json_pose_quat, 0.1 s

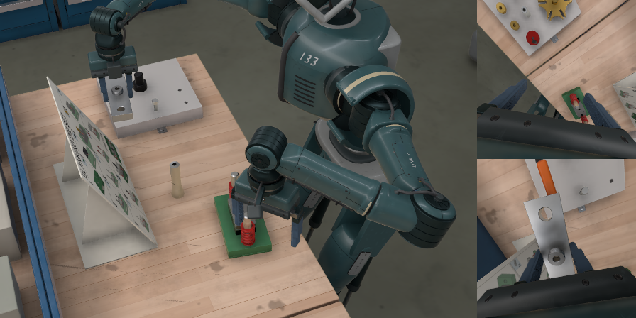R 493 -250 181, 1 0 -100, -99 12 -1, 50. L 338 360 243, -1 -2 -100, 66 -75 1, 110. Base. Camera 708 1308 1343, -24 -70 -67, -94 34 -3
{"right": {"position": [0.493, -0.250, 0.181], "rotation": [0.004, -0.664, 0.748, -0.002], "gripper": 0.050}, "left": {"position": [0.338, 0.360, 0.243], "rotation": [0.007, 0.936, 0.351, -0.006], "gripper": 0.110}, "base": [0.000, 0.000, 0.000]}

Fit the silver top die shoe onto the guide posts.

{"right": {"position": [0.469, -0.200, 0.182], "rotation": [0.003, -0.664, 0.748, 0.002], "gripper": 0.040}}
